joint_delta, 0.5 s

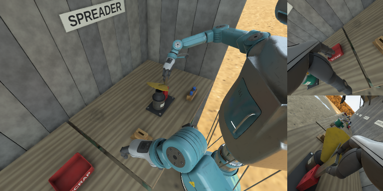R joints 58 76 -68 97 125 -48 -65, 446 -319 208, 9 20 -98, 43 88 22, 18, tips 15 25 124, 15 72 125, 6 45 63. L joints 53 54 -31 117 57 -88 30, 491 279 321, 0 0 -100, -98 21 0, 96, tips 15 12 123, 21 -106 124, 4 -106 125. Torso joints 390. Base. Camera 438 451 784, 16 -70 -69, -98 -18 -4

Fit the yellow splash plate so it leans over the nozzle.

R493499500499501506494485t504532487i505466485m500500500 L499501501501500501500500 B500500500
